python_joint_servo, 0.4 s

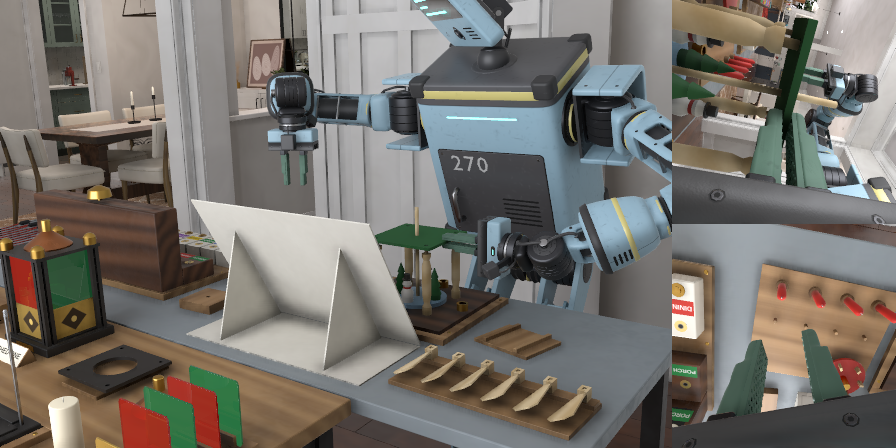R joints 109 89 -72 131 99 -100 20, 330 -400 232, 0 0 -100, -39 92 0, 30. L joints 92 55 -104 114 15 33 -45, 393 58 157, 0 -100 0, 0 0 100, 6. Torso joints 437. Base. Camera 1658 789 551, -76 -61 -24, -62 78 -4
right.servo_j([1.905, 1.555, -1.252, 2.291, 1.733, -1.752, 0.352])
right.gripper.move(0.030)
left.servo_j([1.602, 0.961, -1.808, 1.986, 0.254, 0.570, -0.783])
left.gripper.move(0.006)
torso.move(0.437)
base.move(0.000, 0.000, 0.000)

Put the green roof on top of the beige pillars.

left.servo_j([1.588, 0.955, -1.806, 1.973, 0.255, 0.578, -0.794])
left.gripper.move(0.000)
